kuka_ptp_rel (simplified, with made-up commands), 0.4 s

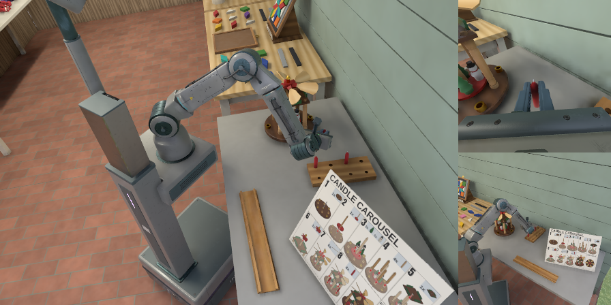R joints 51 54 -25 100 103 79 -146, 448 -472 111, 92 8 -38, 9 -100 1, 12. Torso joints 485. Base. Camera -538 -926 1027, 51 53 -67, 62 -78 -14

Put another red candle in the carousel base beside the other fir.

PTP_REL {A1 -4.89, A2 -4.93, A3 0.54, A4 12.78, A5 -1.86, A6 1.60, A7 -8.50}
GRIP(0.0)
